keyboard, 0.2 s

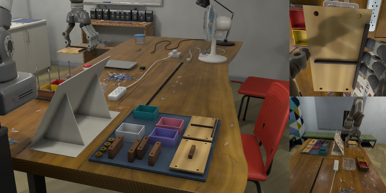R -315 339 1605, 1 100 0, 94 -1 -33, 105, tips 0 -69 175, 30 59 178, 0 59 178, -30 59 178. Base. Camera 609, 0 35 94, 100 0 0

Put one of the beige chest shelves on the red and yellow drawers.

> a37 f16 w25 x15
